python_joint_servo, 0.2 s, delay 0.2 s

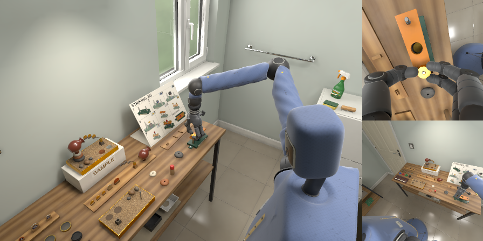R joints 128 59 -132 110 -76 14 -23, 684 -473 72, 0 0 -100, -93 36 0, 16, tips 0 -20 157, 15 17 159, -15 19 160. Torso joints 565. Base. Camera 120 515 995, 45 -68 -58, -83 -55 0
arm.servo_j([2.227, 1.033, -2.295, 1.919, -1.334, 0.247, -0.405])
arm.gripper.move(0.016)
arm.move_thumb(0.000, -0.020, 0.157)
arm.move_index(0.015, 0.017, 0.159)
arm.move_middle(-0.015, 0.019, 0.160)
torso.move(0.565)
base.move(0.000, 0.000, 0.000)

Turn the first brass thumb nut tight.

arm.servo_j([2.215, 1.037, -2.278, 1.919, -1.342, 0.239, 0.350])
arm.gripper.move(0.001)
arm.move_thumb(0.000, -0.006, 0.149)
arm.move_index(0.015, 0.005, 0.153)
arm.move_middle(-0.015, 0.004, 0.153)
